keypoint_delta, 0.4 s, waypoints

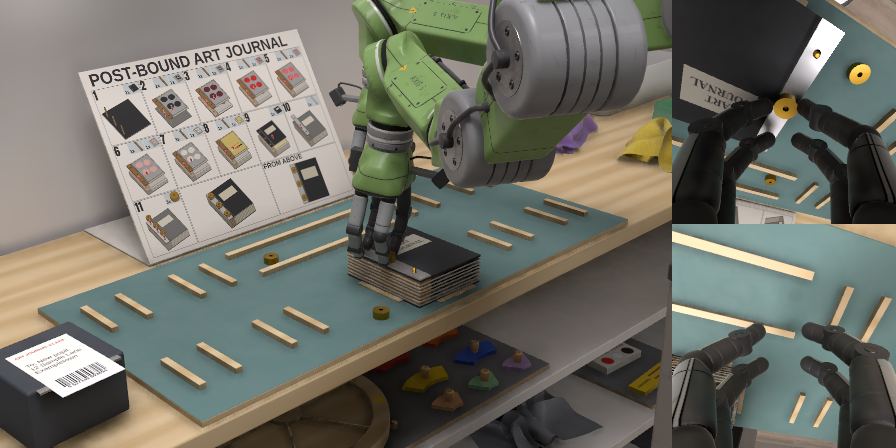R 60 541 1485, 0 100 0, 53 0 85, 32, tips 19 -24 147, 18 24 146, -18 24 146, -18 -24 147. L 44 559 1268, -11 99 5, -39 0 -92, 20, tips 19 18 147, 18 -18 147, -18 -16 147, -18 15 147. Base. Camera 626, -1 38 92, 100 2 0

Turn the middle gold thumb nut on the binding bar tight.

R500500500502500504497500496t500500500i500500500m500500500r500500500 L500506499506499514493499484t499495498i500508498m500509498r500492498 B500500500
